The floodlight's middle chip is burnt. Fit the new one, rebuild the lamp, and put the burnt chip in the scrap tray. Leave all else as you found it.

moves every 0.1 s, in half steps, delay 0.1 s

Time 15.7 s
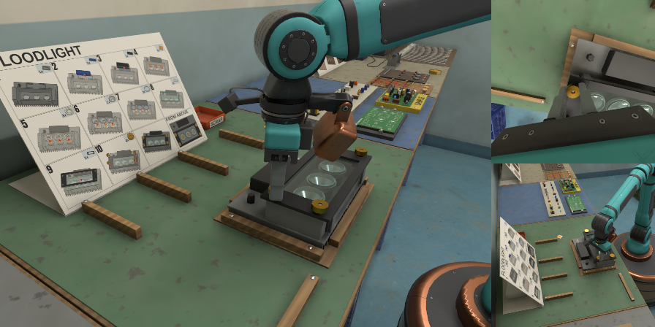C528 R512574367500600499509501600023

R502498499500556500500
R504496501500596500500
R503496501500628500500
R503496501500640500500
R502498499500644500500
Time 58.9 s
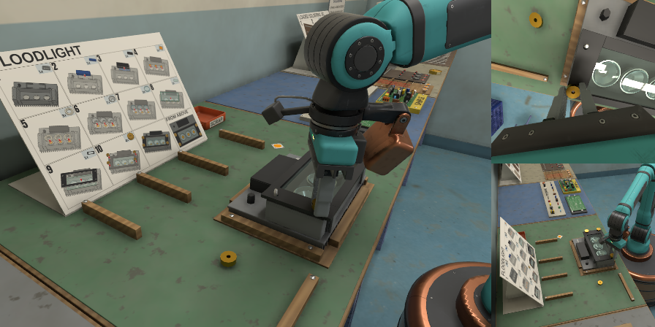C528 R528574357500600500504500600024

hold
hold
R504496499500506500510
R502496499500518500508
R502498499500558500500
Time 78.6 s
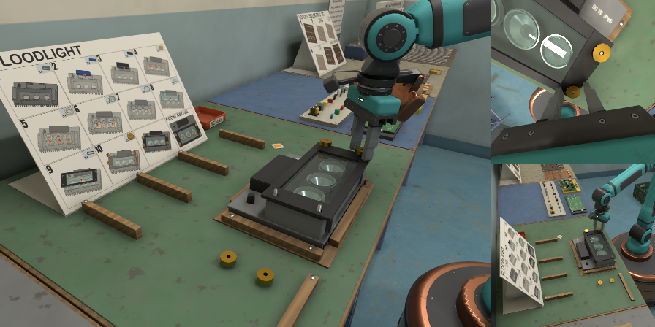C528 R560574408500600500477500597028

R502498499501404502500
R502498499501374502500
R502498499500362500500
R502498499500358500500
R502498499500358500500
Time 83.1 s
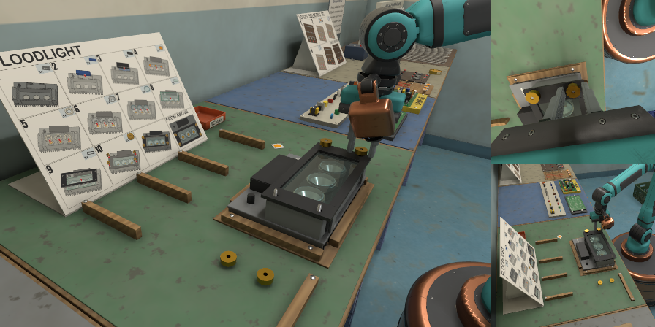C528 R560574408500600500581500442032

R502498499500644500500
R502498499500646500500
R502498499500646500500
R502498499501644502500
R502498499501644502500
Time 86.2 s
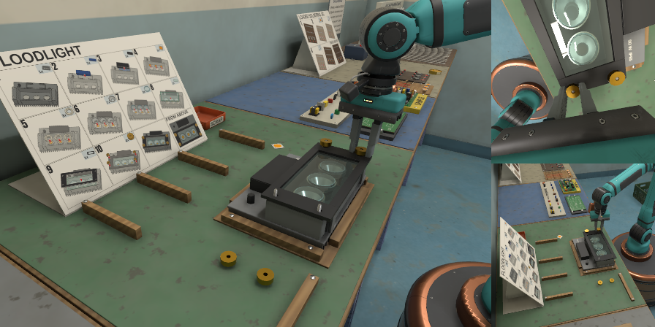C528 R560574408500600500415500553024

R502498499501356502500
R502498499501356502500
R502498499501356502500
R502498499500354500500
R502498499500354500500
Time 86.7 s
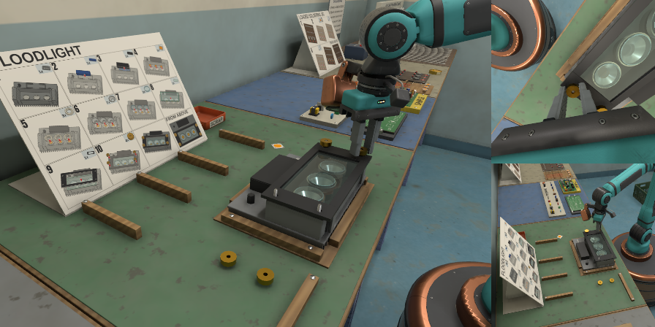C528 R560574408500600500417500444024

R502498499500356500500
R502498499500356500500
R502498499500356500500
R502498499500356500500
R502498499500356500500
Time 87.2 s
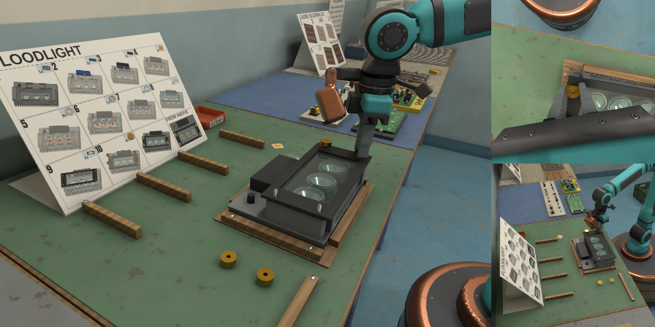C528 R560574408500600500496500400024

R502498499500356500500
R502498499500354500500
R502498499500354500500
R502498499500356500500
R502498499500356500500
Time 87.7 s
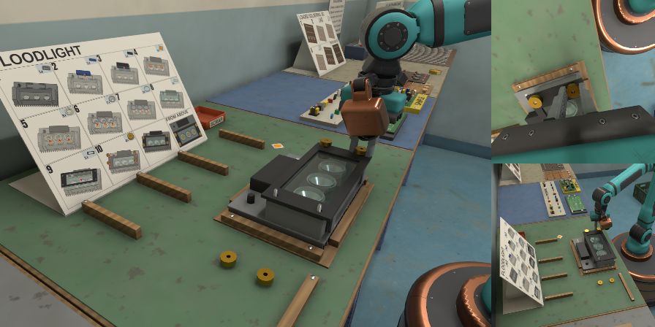C528 R560574408500600500590500456024

R502498499500356500500
R502498499500356500500
R502498499500356500500
R502498499500356500500
R502498499500356500500
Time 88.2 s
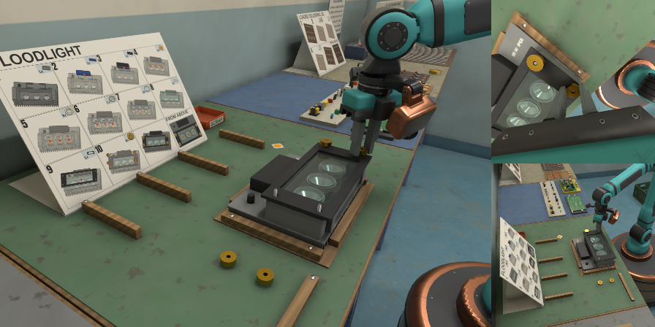C528 R560574408500600500589500546024

R502498499500388500500
R502498499500434500500
R502498499500472500500
hold
hold
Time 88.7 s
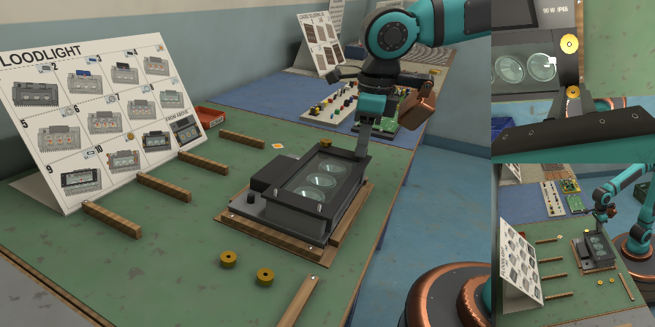C528 R560574408500600500538500593024

hold
R502498499500506500510
R502498499500518500508
R502498499500558500500
R502498499500598500500
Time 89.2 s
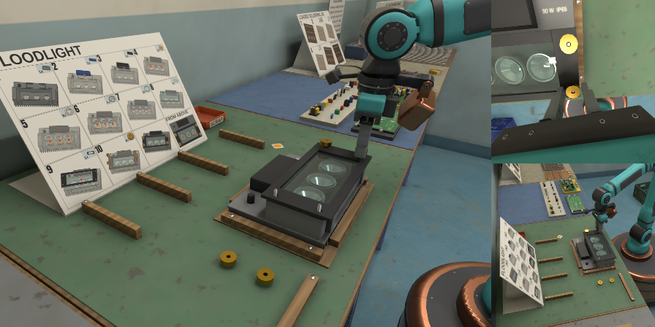C528 R560574408500600500543500590032

R502498499500628500500
R502498499500638500500
R502498499500642500500
R502498499500644500500
R502498499500644500500
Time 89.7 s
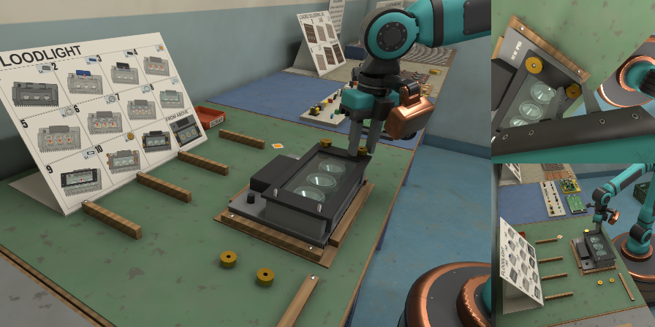C528 R560574408500600500598500521032

R502498499500644500500
R502498499501644502500
R502498499501646502500
R502498499501646502500
R502498499500644500500
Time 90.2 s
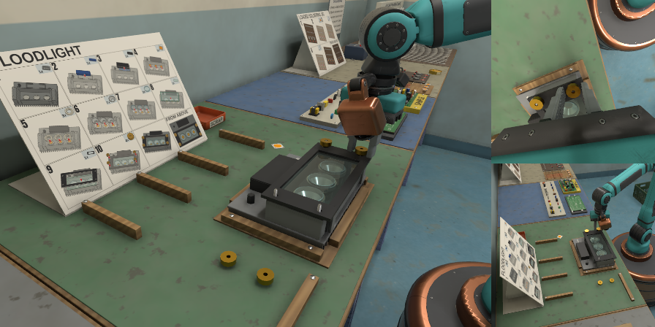C528 R560574408500600500567500426032

R502498499500644500500
R502498499500644500500
R504498499501644502500
R504498499501644502500
R504498499500644500500
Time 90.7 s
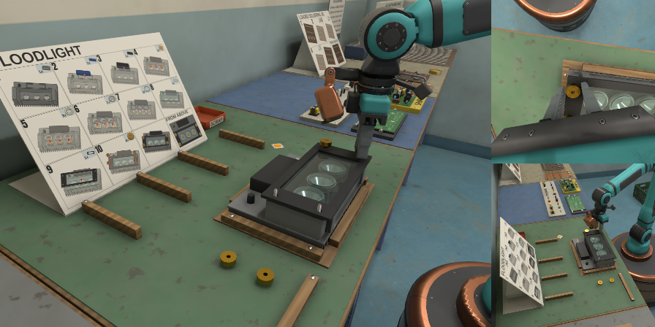C528 R560574408500600500470500405032

R502498499500644500500
R502498499500644500500
R502496499500644500500
R502496499500644500500
R502498499500646500500
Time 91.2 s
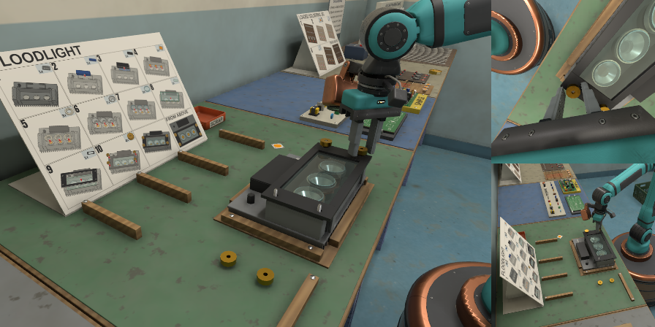C528 R560574408500600500401500488032

R502498499500646500500
R502498499500644500500
R502498499500644500500
R502498499499644498500
R502498499499644498500
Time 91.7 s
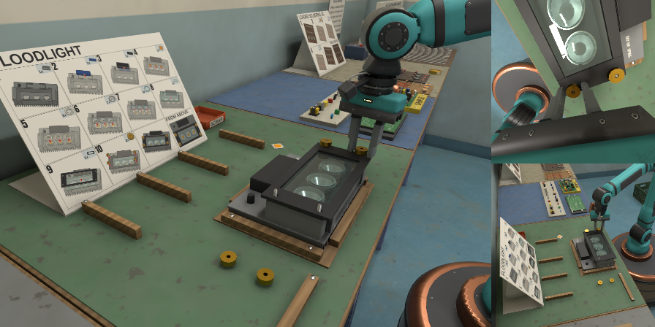C528 R560574408499600500440500580032

R502498499499612498500
R502498499500566500500
hold
hold
hold
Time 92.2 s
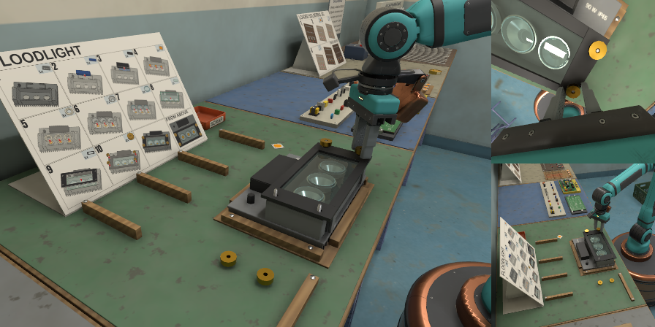C528 R560574408500600500486500599032

hold
R502498499500494500468
R502498499500482500500
R502498499500444500500
R502498499500402500500
R502498499500372500500
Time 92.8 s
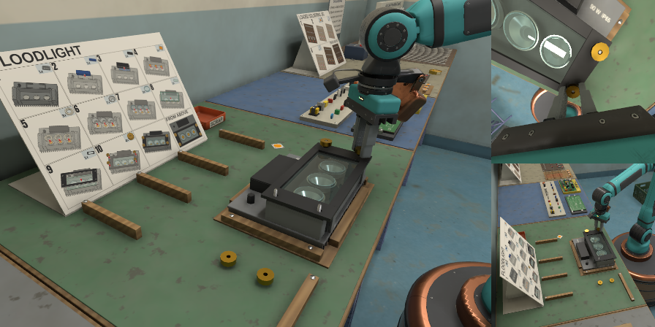C528 R560574408500600500475500597023

R502498499500360500500
R502498499500356500500
R502498499500356500500
R502498499500356500500
R502498499500356500500
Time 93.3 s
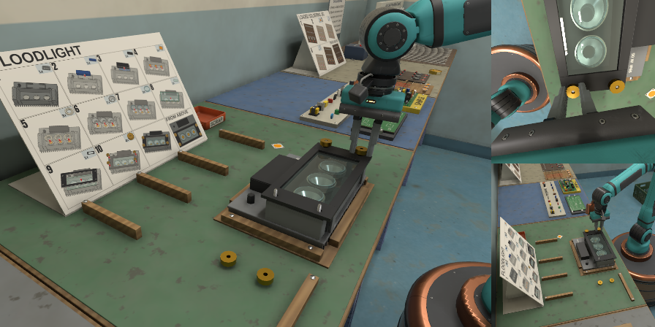C528 R560574408500600500406500534023

R502498499500356500500
R502498499500356500500
R502498499500356500500
R502498499500356500500
R502498499498356501500
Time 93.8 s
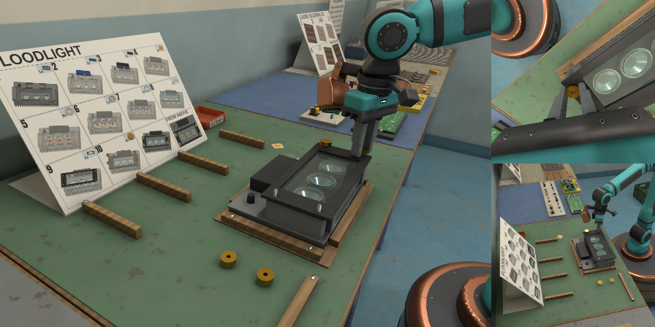C528 R560574408500600500430500428023

R502498499498354501500
R502498499500354500500
R502498499500356500500
R502498499500356500500
R502498499500356500500
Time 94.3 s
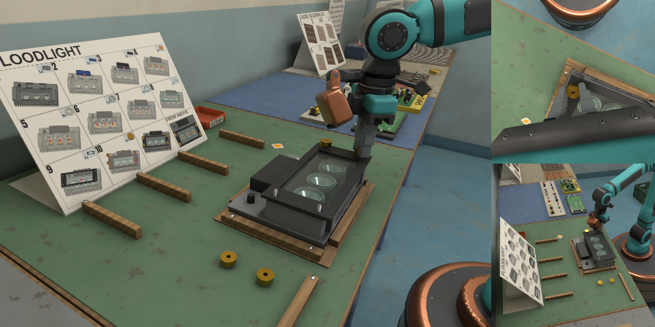C528 R560574408500600500517500401023

R502498499500356500500
R502498499500356500500
R502498499500356500500
R502498499500354500500
R502498499500354500500
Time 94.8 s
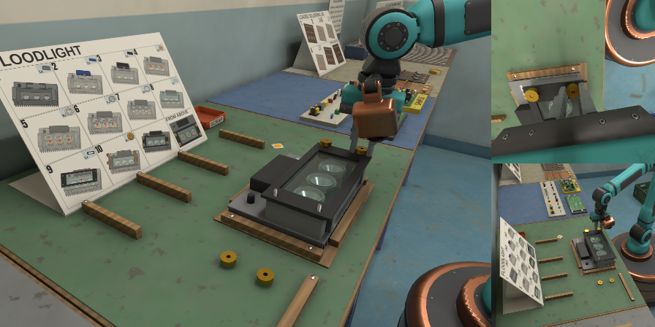C528 R560574408500600500594500465023

R502498499500354500500
R502498499500356500500
R502498499500356500500
R502498499500358500500
R502498499500388500500
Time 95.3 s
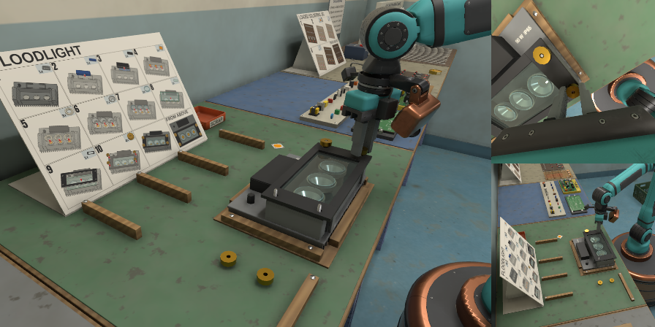C528 R560574408500600500577500564023

R502498499500434500500
hold
hold
hold
hold
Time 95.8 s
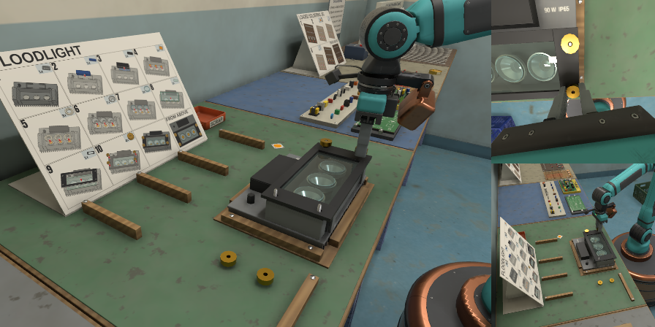C528 R560574408500600499537501593023

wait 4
R501498497500506500510
R501498497500518500509
R501498497500556500500
R502498499500596500500
R502498499500626500500
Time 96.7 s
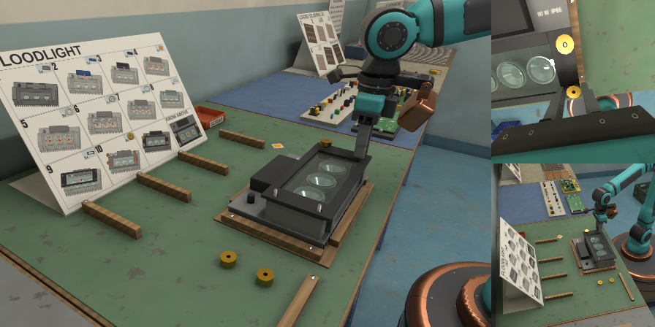C528 R560574408500600500553500585032

R502498499500640500500
R502498499500644500500
R502498499500644500500
R502498499500644500500
R502498499500644500500
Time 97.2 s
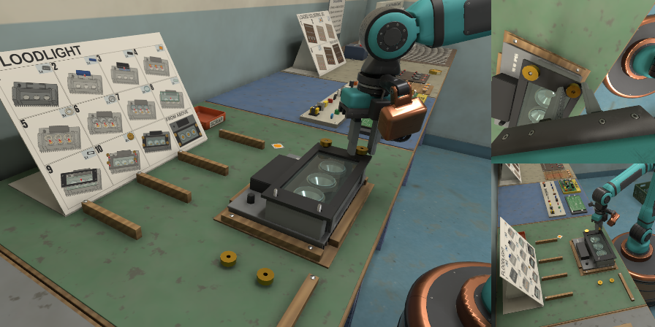C528 R560574408500600500600500500032

R502498499500644500500
R502498499500644500500
R503498501500644500500
R503498501501644502500
R502498499501646502500
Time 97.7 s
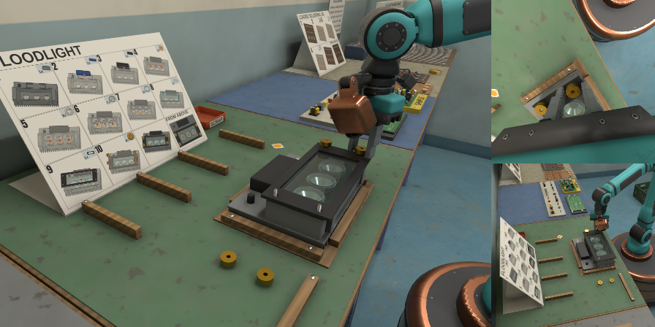C528 R560574408500600500542500409032

R502498499501646502500
R502498499500644500500
R502496499500644500500
R502496499500644500500
R502498499500644500500
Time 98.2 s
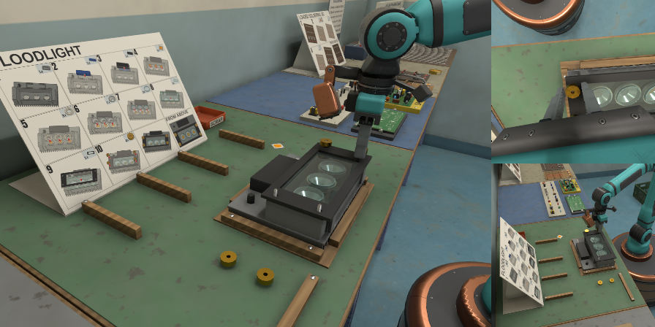C528 R560574408500600500451500413032

R502498499500644500500
R502498499500644500500
R502498499500644500500
R502498499500644500500
R502498499500644500500
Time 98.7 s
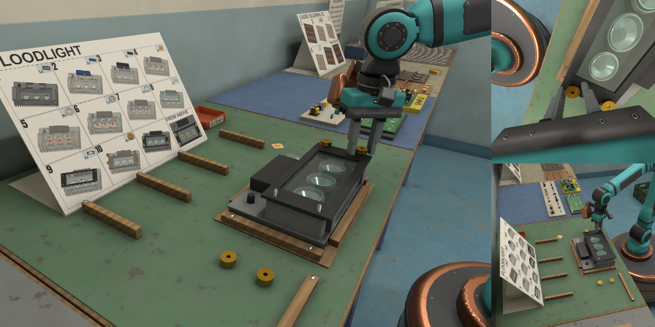C528 R560574408500600500400500499032

R502498499500644500500
R502498499499644498500
R502498499499646498500
R502498499499644498500
R502498499500612500500
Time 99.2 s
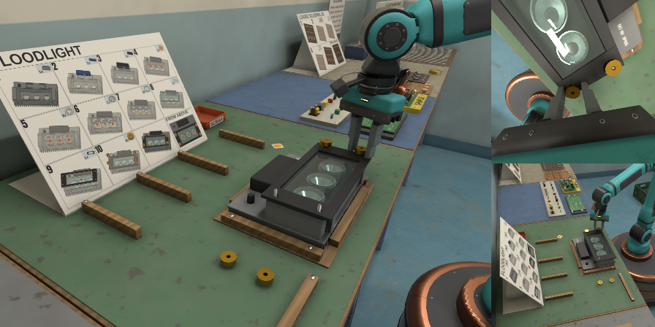C528 R560574408500600500458500591032

R502496499500566500500
hold
hold
hold
hold
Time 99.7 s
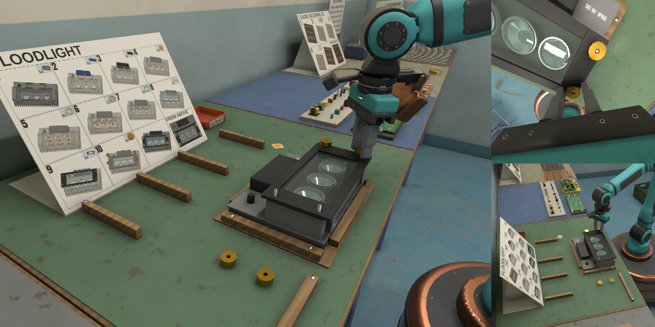C528 R560574408500600500486500599032

R504498499500494500468
R504498499500482500500
R502498499500444500500
R502498499500402500500
R502498499500372500500
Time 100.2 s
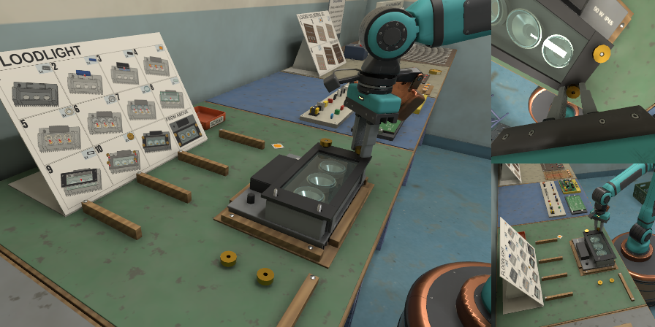C528 R560574408500600500469500595024

R502498499501360502500
R502498499501356502500
R502498499501356502500
R502498499501356502500
R502498499501356502500
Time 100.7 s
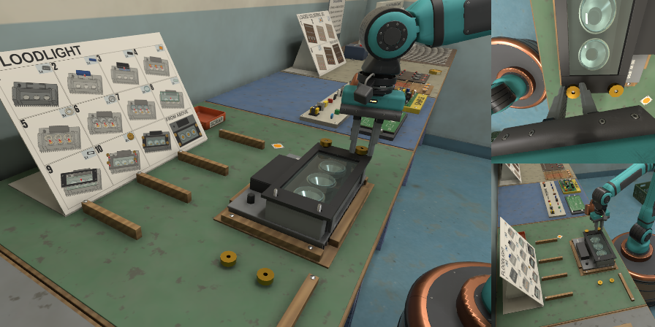C528 R560573408500600500403500524024

R500498500501356502500
R500498500501356502500
R500498500500356500500
R500498500501354502500
R500498500499354503500
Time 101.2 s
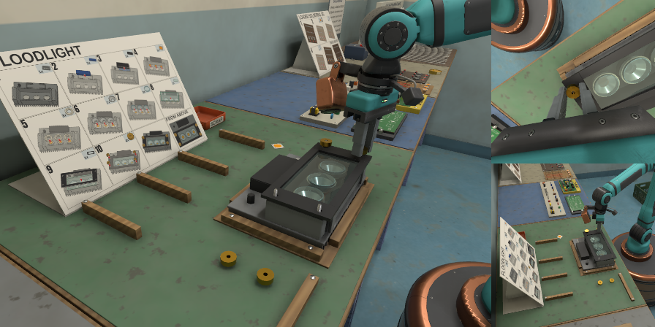C528 R560573408500600500430500428024

R500498500498356501500
R500498500500356500500
R499498498498356501500
R499498498498356501500
R499498498498356501500
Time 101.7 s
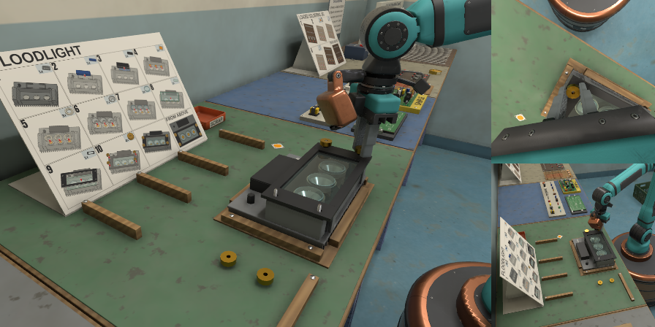C528 R560573408500600500527500404024

R499498498498356501500
R499498498498354501500
R499498498498354501500
R499498498498356501500
R501498497500356500500
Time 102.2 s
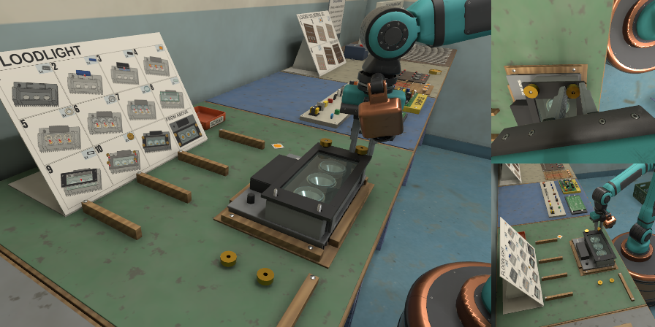C528 R560573408500600500599500486024

R501498497500356500500
R501498497500356500500
R501498497500356500500
R501498497500356500500
R501498497500388500500
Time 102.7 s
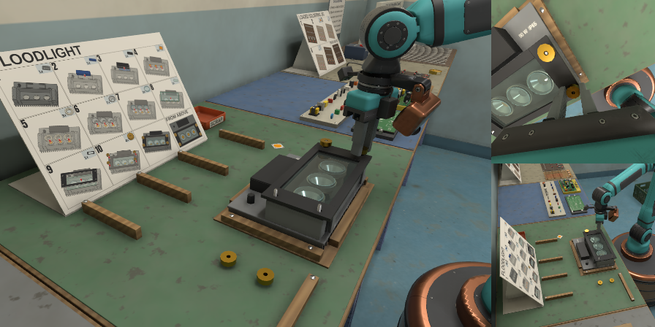C528 R560573408500600500570500571024

R501498497500434500500
hold
R501498497500492500500
hold
hold
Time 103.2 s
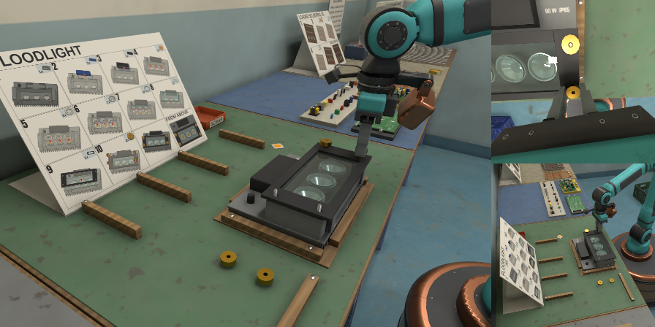C528 R560573408500600500537500593024

R503498497500506500510
R504498499500520500508
R502498499500558500500
R502498499500596500500
R502498499500626500500
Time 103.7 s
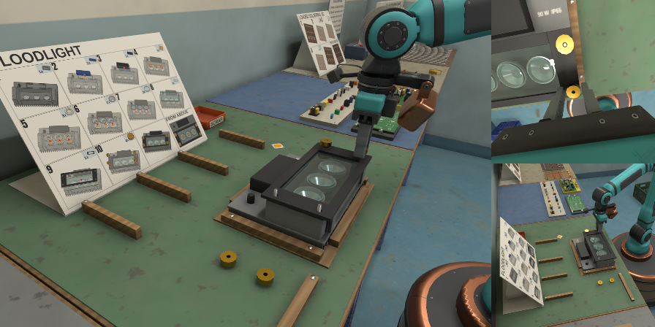C528 R560573408500600500553500585032

R502498499500638500500
R502498499500642500500
R502498499500642500500
R502498499500642500500
R502498499500644500500
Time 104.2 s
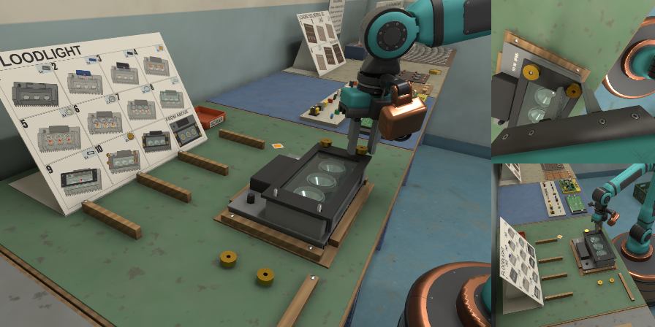C528 R560573408500600500600500492032

R502498499501644502500
R502498499501644502500
R504498499501642502500
R502498499500642500500
R502498499500642500500
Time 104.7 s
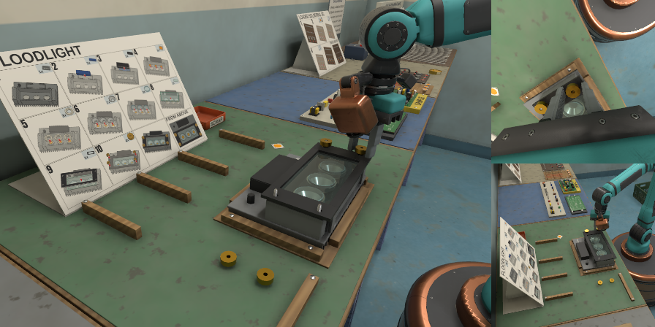C528 R560573408500600500543500410032

R502498499500642500500
R502498499501642502500
R502496499501644502500
R502496499500644500500
R502498499500644500500
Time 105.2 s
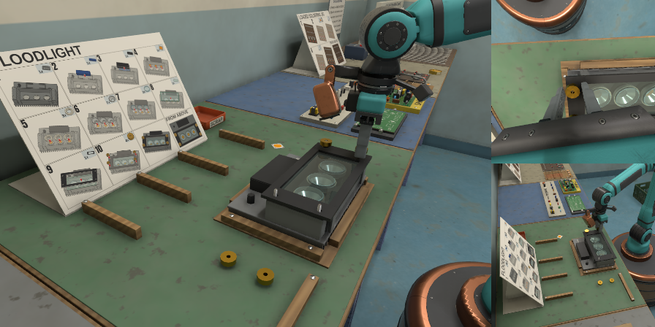C528 R560573408500600500454500411032

R502498499500642500500
R502498499500634500500
R504498499500596500500
R502498499500552500500
hold
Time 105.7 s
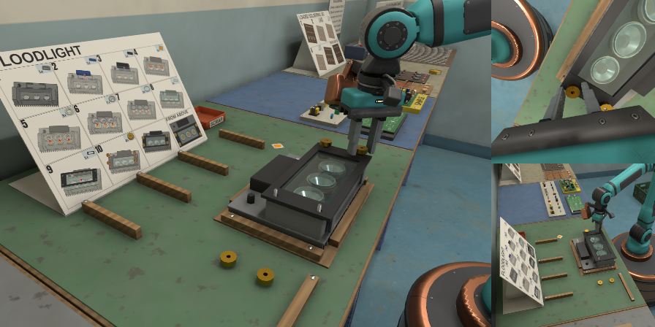C528 R560573408500600500402500481032

hold
hold
hold
R504498499500494500468
R502498499500482500500
R502498499500444500500
